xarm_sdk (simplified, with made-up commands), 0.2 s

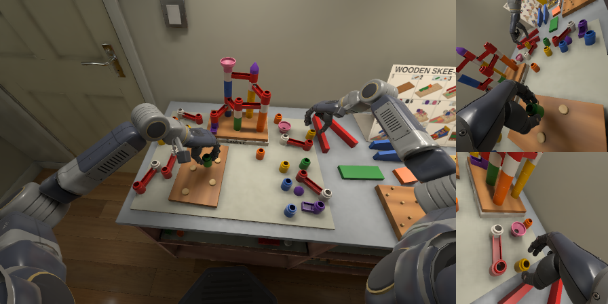R 625 -373 898, 0 0 -100, 86 50 0, 42, tips 15 18 124, 24 75 125, 7 75 125, -10 40 66, -22 39 60. L 473 47 918, 0 0 -100, -50 87 0, 23, tips 16 -29 123, 24 -66 125, 6 -67 125, -10 -42 57, -22 -42 51. Base. Camera 110 -5 1407, 62 -3 -78, -5 -100 0
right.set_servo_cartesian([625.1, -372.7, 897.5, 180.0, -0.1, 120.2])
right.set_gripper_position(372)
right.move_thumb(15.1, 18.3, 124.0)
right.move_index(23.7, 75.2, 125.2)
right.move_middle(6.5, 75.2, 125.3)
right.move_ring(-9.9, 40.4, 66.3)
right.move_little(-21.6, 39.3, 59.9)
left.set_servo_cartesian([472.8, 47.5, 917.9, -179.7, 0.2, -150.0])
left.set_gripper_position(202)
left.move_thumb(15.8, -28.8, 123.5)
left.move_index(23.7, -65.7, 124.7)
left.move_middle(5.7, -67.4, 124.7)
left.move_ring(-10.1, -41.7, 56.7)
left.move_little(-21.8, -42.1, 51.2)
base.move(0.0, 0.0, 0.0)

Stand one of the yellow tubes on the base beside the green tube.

right.set_servo_cartesian([625.1, -372.8, 897.6, 180.0, -0.1, 120.1])
right.set_gripper_position(376)
right.move_thumb(15.2, 17.7, 124.4)
right.move_index(23.6, 74.8, 125.3)
right.move_middle(6.6, 75.4, 125.4)
right.move_ring(-10.7, 40.5, 66.3)
right.move_little(-21.4, 39.3, 60.2)
left.set_servo_cartesian([478.6, 82.9, 917.3, -180.0, 0.1, -149.9])
left.set_gripper_position(71)
left.move_thumb(17.9, -55.0, 114.1)
left.move_index(21.6, -53.0, 120.6)
left.move_middle(5.1, -53.2, 119.2)
left.move_ring(-10.5, -42.0, 56.5)
left.move_little(-21.2, -41.4, 51.5)
